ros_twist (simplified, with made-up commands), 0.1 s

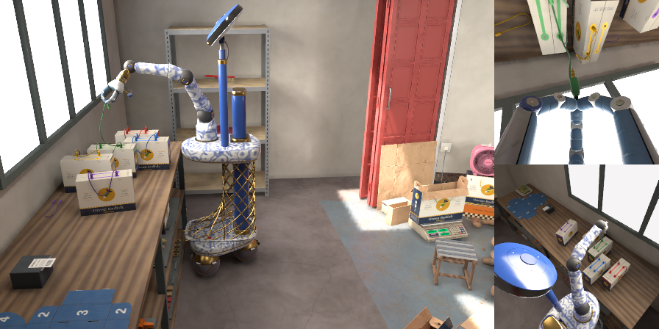R 621 302 456, 57 32 -75, 31 76 57, 0, tips 0 -7 133, 6 5 134, -5 3 134. Base. Camera -55 2855 1039, -5 -93 -36, -100 6 -1

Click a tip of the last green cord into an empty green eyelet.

twist: {linear: {x: 0.061, y: -0.065, z: -0.205}, angular: {x: -0.27, y: 0.20, z: -0.11}}
gripper: {position: 0.000}
thumb: {thumb_x: 0.000, thumb_y: 0.000, thumb_z: 0.000}
index: {index_x: 0.000, index_y: 0.000, index_z: 0.000}
middle: {middle_x: 0.000, middle_y: 0.000, middle_z: 0.000}
cmd_vel: {linear: {x: 0.000, y: 0.000}, angular: {z: 0.00}}
